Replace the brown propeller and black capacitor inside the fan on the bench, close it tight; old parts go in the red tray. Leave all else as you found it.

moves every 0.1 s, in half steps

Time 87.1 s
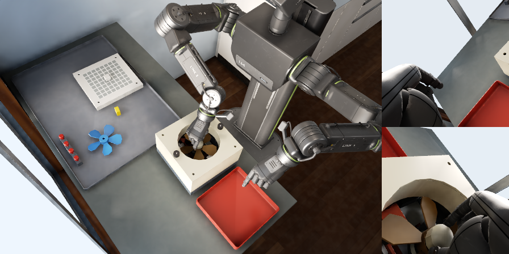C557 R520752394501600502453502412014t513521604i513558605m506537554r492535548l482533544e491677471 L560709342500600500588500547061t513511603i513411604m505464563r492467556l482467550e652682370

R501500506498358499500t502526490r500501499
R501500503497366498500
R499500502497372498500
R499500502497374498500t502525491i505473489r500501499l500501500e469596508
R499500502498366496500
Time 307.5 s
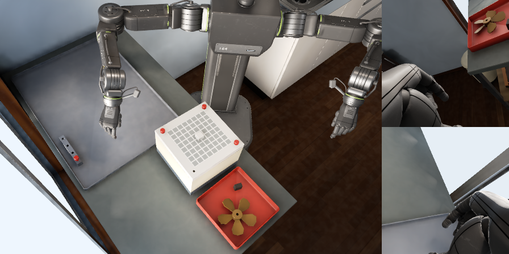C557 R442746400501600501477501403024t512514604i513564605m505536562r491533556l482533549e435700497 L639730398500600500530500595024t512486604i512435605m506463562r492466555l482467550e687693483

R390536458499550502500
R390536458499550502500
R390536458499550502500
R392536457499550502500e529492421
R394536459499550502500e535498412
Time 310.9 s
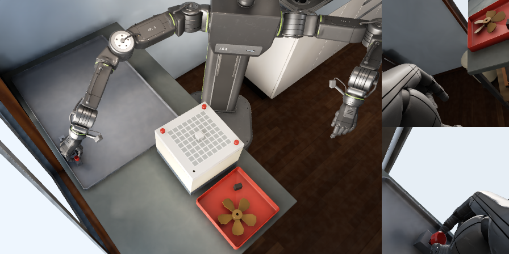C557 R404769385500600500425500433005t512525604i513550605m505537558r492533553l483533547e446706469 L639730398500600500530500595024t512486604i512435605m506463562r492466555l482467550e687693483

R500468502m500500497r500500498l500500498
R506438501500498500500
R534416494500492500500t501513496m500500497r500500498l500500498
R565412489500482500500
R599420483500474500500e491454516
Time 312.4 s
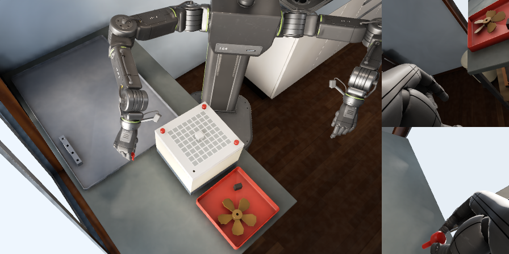C557 R464734371499600500473500404006t513526604i513551605m505538553r492534548l482534544e450688468 L639730398500600500530500595024t512486604i512435605m506463562r492466555l482467550e687692483

R641444471501460498500
R639444472500458498500
R637448472500458498500
R638456474500460498500
R640466474500464498500e570484447
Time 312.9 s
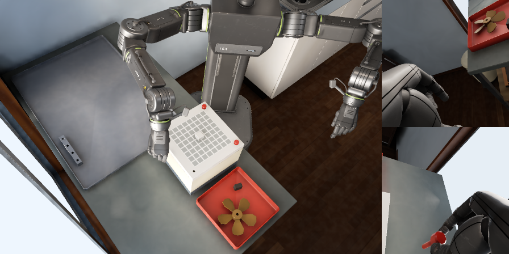C557 R492724365500600501501501400006t513526604i513551605m505538553r492534548l482534544e460684459 L639730398500600500530500595024t512486604i512435605m506463562r492466555l482467550e687693483

R640478474500464500500e576488445
R631490474500464500500e574498448
R602516480500472500500e556514458
R567536489500482498500e534520471
R532538495
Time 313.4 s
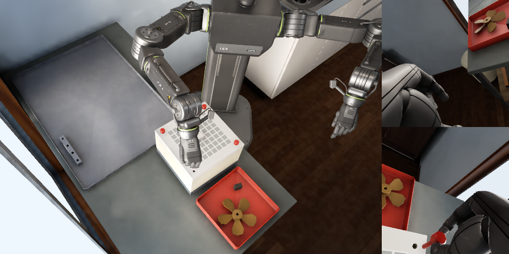C557 R513724361499600501519501402006t513526604i513551605m505538553r492534548l482534544e472683449 L639730398500600500530500595024t512486604i512435605m506463562r492466555l482467550e687692483

R512522499
hold
hold
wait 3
R497500503
R495500503
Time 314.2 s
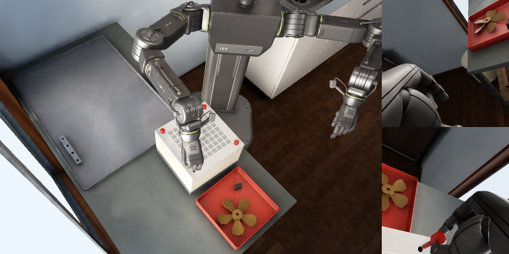C557 R515727360500600501521501402006t513526604i513551605m505538553r492534548l482534544e473685449 L639730398500600500530500595024t512486604i512435605m506463562r492466555l482467550e687692483

hold
hold
hold
R497502507496500499500
R498508511493500497500
R498510509
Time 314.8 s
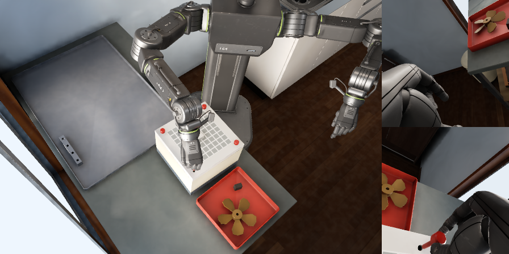C557 R514728361500600499521499402006t513526604i513551605m505538553r492534548l482534544e471685449 L639730398500600500530500595024t512486604i512435605m506463562r492466555l482467550e687692483

R499512504
R498510499
R497510497
R498510499
R499510502
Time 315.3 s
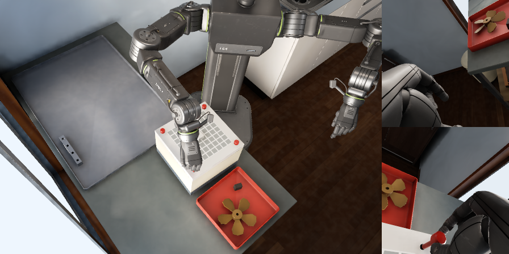C557 R514730360501600498521498402006t513526604i513551605m505538553r492534548l482534544e471686449 L639730398500600500530500595024t512486604i512435605m506463562r492466555l482467550e687692483

R499508504
hold
hold
hold
hold
R499504502t501519493i504480491r500501499l500501499
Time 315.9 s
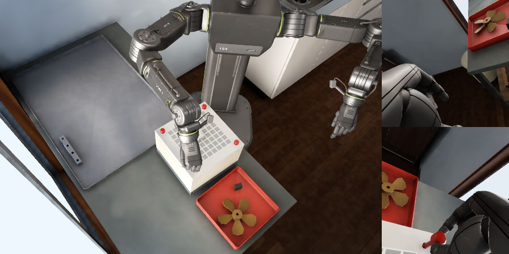C557 R514731361501600498521498402006t513526604i513551605m505538553r492534548l482534544e470686449 L639730398500600500530500595024t512486604i512435605m506463562r492466555l482467550e687692483

R499510502t501520493i504478490
R499516502t502522492i505477489
R499520502r499501500
R499520502i504478490
R499522502
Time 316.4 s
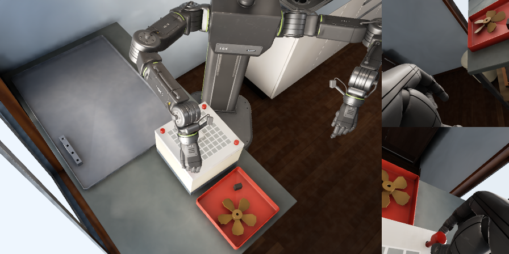C557 R514734361501600498521498402005t512526604i513550605m505538553r491535547l482535543e470688449 L639730398500600500530500595024t512486604i512435605m506463562r492466555l482467550e687692483

R499520502
hold
hold
hold
R499504502t503517494i502483493
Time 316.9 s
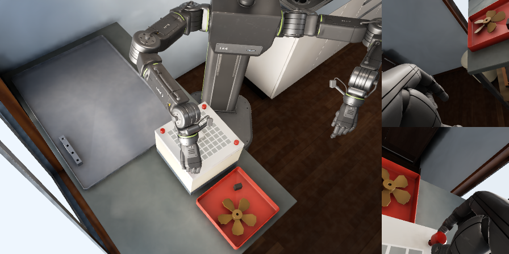C557 R514735361501600498521497402005t511526604i514550605m505538553r491536547l482535543e470688449 L639730398500600500530500595024t512486604i512435605m506463562r492466555l482467550e687692483

R499498502t501506498i500494498
R499492502t500499500i501500500
R499486502t500499500i501501500
R499478502t500499500i500502500
R497474507t500498500i500502500
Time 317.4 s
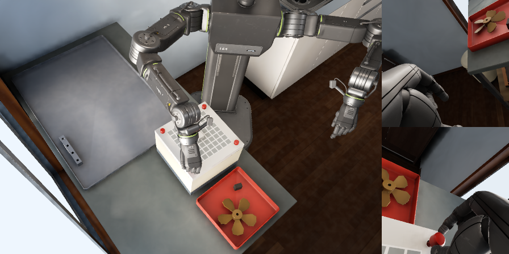C557 R514734360501600498521498402009t511523604i514552605m505538553r491536547l482535543e470688449 L639730398500600500530500595024t512486604i512435605m506463562r492466555l482467550e687692483

R494476520t501495500i500506500m500500502r500500501l500500501e492484510
R493484532t501494500i500508500m500499505r500499504e480484519
R492492535i499507500m500498506r500499503l501498504e478486520
R493500530m500499506r500499506l501497504
R494508520m500500505l501499504
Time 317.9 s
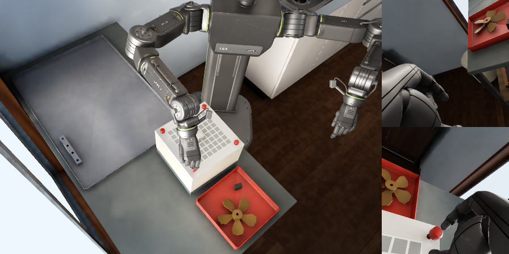C557 R513731365501600498521497402018t512518604i513561605m505536559r491534552l482533546e467685452 L639730398500600500530500595024t512486604i512435605m506463562r492466555l482467550e687693483

R498516511l500500503
R499522504
R499524502r500500501
R497532503l500500501
R494536501
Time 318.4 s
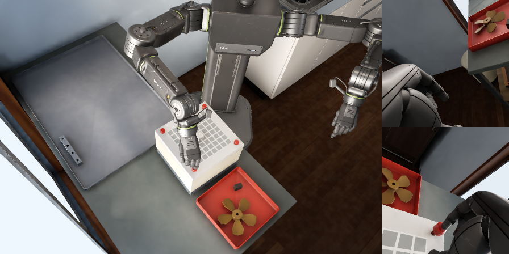C557 R514733366501600496521496402019t512517604i513562605m505536562r491534555l482533549e466686453 L639730398500600500530501595024t512486604i512435605m506463562r492466555l482467550e687692483

R494536501
hold
Ri500499501
hold
hold
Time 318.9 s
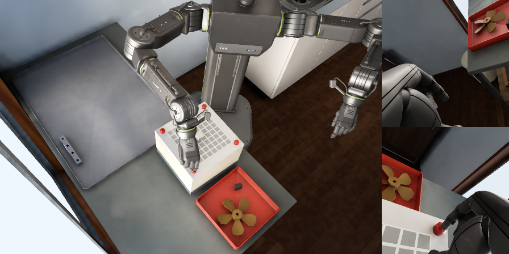C557 R513736366502600496521496402019t512517604i513562606m505536562r491534555l482533550e465687453 L639730398500600500530500595024t512486604i512435605m506463562r492466555l482467550e687692483

Ri500499500
R499508502t501494500i500505500
R499500502t501489501i500513500
R500490502t500487500i500518499
R500476500t500491500i500519499
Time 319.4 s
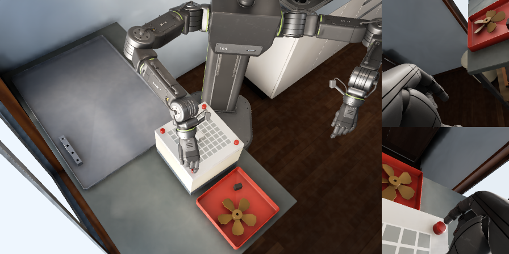C557 R513736366501600498521498402037t513506605i513576605m505536562r491534555l482533550e465687453 L639730398500600500530500595024t512486604i512435605m506463562r492466555l482467550e687692483

R492466510i500507499
R475464526i500498500
R452470550
R428478568i500497501e434494561
R412482582e422494580
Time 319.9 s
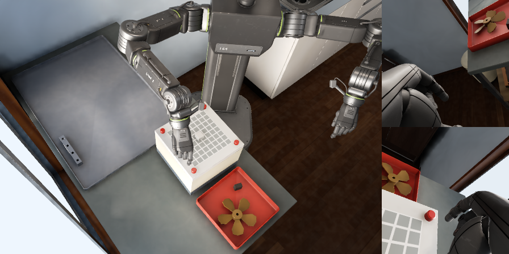C557 R506730373501600497521497402041t513503604i513576605m505536562r491534555l482533550e460685458 L639730398500600500530500595024t512486604i512435605m506463562r492466555l482467550e687693483

R404484590502500501500e420502588
R401484595e422512596
R401484597
R399484597
R399484597504500499500
